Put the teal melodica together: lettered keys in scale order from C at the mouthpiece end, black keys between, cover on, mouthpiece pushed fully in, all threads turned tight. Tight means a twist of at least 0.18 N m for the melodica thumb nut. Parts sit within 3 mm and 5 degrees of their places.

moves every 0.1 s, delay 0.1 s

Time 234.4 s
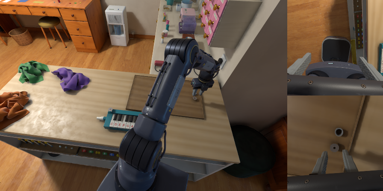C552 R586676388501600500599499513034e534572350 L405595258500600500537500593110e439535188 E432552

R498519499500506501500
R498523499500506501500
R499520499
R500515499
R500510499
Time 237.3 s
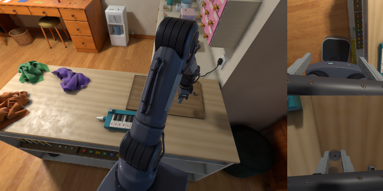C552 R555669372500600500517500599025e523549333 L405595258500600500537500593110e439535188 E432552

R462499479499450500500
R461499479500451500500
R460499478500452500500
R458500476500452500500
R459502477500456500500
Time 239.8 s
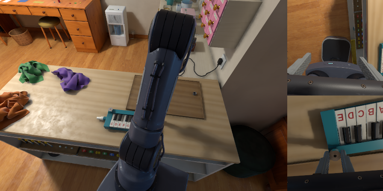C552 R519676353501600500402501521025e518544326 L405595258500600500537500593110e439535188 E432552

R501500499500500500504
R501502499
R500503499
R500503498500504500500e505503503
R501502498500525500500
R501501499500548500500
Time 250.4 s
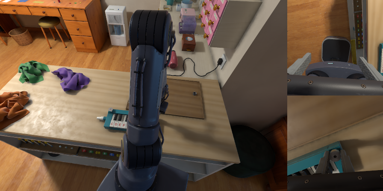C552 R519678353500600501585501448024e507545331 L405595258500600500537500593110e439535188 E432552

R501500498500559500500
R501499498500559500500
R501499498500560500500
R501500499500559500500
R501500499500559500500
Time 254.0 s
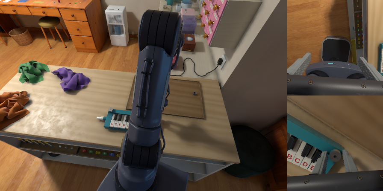C552 R519678353499600500582501558034e513545330 L405595258500600500537500593110e439535188 E432552

R501499499500441500500
R501499499500442500500
R501499499500441500500
R500499499501442500500
R500500499501440500500
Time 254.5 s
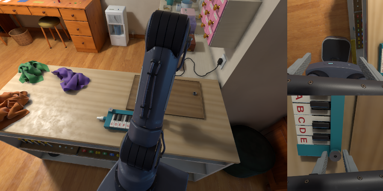C552 R519678352499600499490501599034e517545329 L405595258500600500537500593110e439535188 E432552

R500500499500441500500
R501499499500441499500
R501499499501442500500
R500499499500445500500
R500499499500465500500
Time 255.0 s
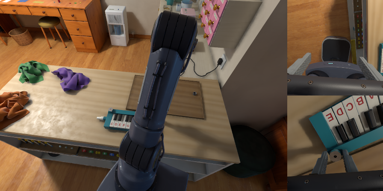C552 R519678352501600500408501539034e520545327 L405595258500600500537500593110e439535188 E432552

hold
hold
hold
R501500499500500500494
hold
hold
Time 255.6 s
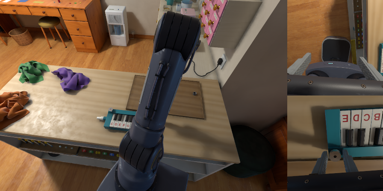C552 R519678352501600500400501509034e522545327 L405595258500600500537500593110e439535188 E432552

R500499499
R500499499500501500494
hold
R500499499500500500494
hold
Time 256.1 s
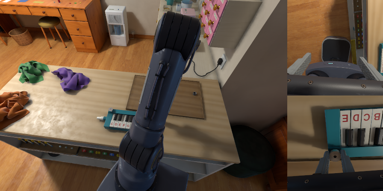C552 R519678352501600500400501509025e522545327 L405595258500600500537500593110e439535188 E432552

R500499499500512500494
R500499499500535500500
R500499499500552500500
R500499499500558500500
R500499499500559500500
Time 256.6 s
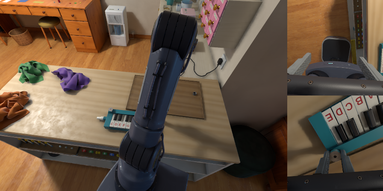C552 R519678352500600499419501558024e520545328 L405595258500600500537500593110e439535188 E432552

R500499499500558500500
R501499499500558500500
R501499499500559500500
R501499499500559500500
R500499499500559500500
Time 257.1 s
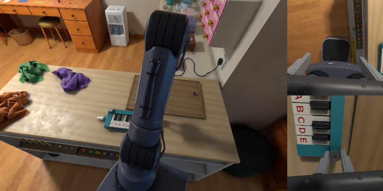C552 R519678352499600500510500599024e516545329 L405595258500600500537500593110e439535188 E432552

R500499499500559500500
R501499499500558500500
R501499499500560500500
R501499499500559500500
R501499499500558500500
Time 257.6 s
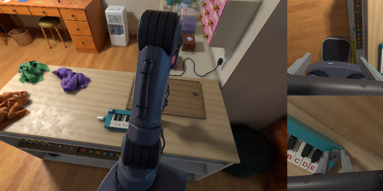C552 R519678352499600500592501539024e512545330 L405595258500600500537500593110e439535188 E432552

R501499499500558500500
R501499499500560500500
R501499499500559500500
R501499499500560500500
R501499499500558500500
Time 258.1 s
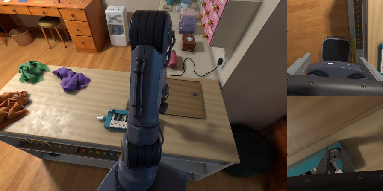C552 R519678352500600501580501440024e507545331 L405595258500600500537500593110e439535188 E432552

R501499499500559500500
R501499499500558500500
R501499499500558500500
R500499499500558500500e488502503
R500499499500559500500
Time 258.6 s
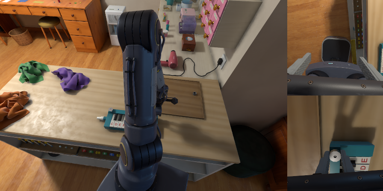C552 R519678352500600501487501401024e500546333 L405595258500600500537500593110e439535188 E432552

R501499499500559500500
R501499499500546500500
R501499499500524500500
hold
hold
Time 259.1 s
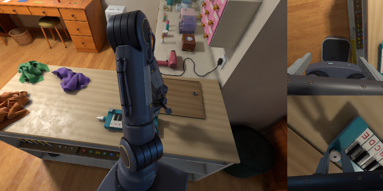C552 R519678353501600500423501436024e494547335 L405595258500600500537500593110e439535188 E432552

R501499499500499500510
hold
hold
hold
hold
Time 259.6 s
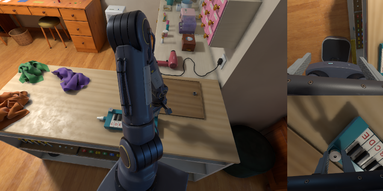C552 R519678353501600500423501436034e494547335 L405595258500600500537500593110e439535188 E432552

hold
R500499498500496500500
R500499498500477500500
R500500499500456500500
R500500499500444500500
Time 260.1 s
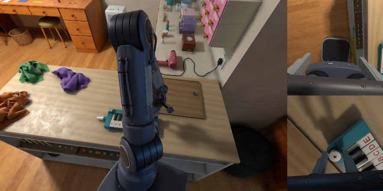C552 R519678352501600500432501426034e495547334 L405595258500600500537500593110e439535188 E432552

R500499499500440500500
R500499499500441500500
R501499499500442500500
R501499499500442500500
R500499499500441501500
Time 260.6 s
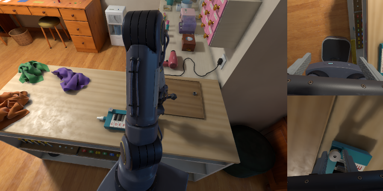C552 R519678352501600501539501408034e503545332 L405595258500600500537500593110e439535188 E432552

R500499499500441500500
R500499499500442500500
R500499499500442500500
R501500499500442500500
R501500499500442500500
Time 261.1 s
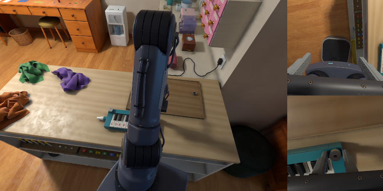C552 R519678352499600501599501488034e509545331 L405595258500600500537500593110e439535188 E432552

R500499499500441500500
R500499499500441500500
R500499499500441500500
R501499498500441500500
R501499498500442500500
